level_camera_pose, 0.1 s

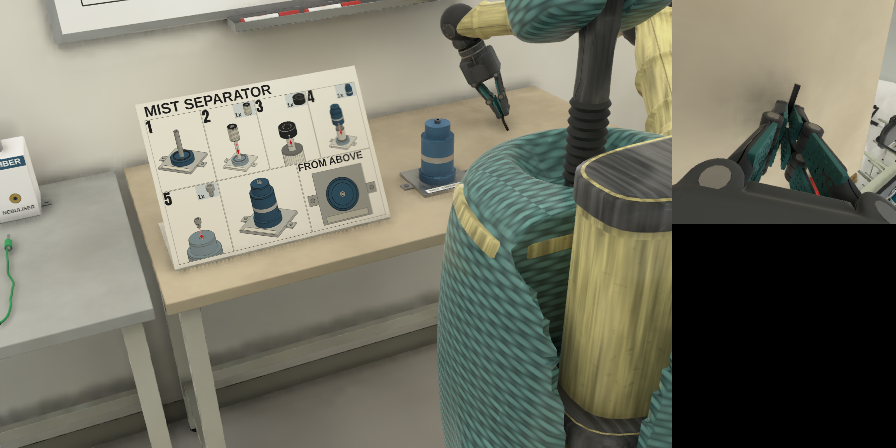R 360 657 1701, 44 89 -11, 86 -46 -23, 5. Base. Camera 700, -3 49 87, 100 6 0
R590664675544589489586454477005 B500500500

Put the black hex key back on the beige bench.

R589665675539591490588459477000
